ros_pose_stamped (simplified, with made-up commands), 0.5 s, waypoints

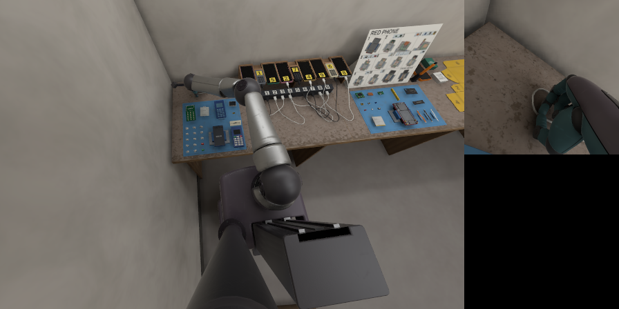R 749 275 -4, 0 0 -100, 100 -7 0, 0, tips 17 39 107, 19 52 108, 6 43 64, -9 40 58, -21 41 52. Base. Camera -1 147 793, 36 -5 -93, -13 -99 0
pose: {position: {x: 0.7487, y: 0.2754, z: -0.0038}, orientation: {x: 0.731, y: 0.682, z: 0.002, w: 0.001}}
gripper: {position: 0.0000}
thumb: {thumb_x: 0.0174, thumb_y: 0.0394, thumb_z: 0.1070}
index: {index_x: 0.0191, index_y: 0.0517, index_z: 0.1078}
middle: {middle_x: 0.0063, middle_y: 0.0434, middle_z: 0.0643}
ring: {ring_x: -0.0094, ring_y: 0.0404, ring_z: 0.0575}
little: {little_x: -0.0214, little_y: 0.0406, little_z: 0.0520}
base: {forward: 0.0000, left: 0.0000, turn_left: 0.000}

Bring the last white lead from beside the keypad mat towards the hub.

pose: {position: {x: 0.7494, y: 0.2401, z: 0.0657}, orientation: {x: 0.748, y: 0.663, z: 0.000, w: 0.001}}
gripper: {position: 0.0004}
thumb: {thumb_x: 0.0183, thumb_y: 0.0469, thumb_z: 0.1030}
index: {index_x: 0.0201, index_y: 0.0455, index_z: 0.1040}
middle: {middle_x: 0.0063, middle_y: 0.0444, middle_z: 0.0633}
ring: {ring_x: -0.0103, ring_y: 0.0426, ring_z: 0.0558}
little: {little_x: -0.0214, little_y: 0.0417, little_z: 0.0509}
base: {forward: 0.0000, left: -0.0002, turn_left: 0.000}
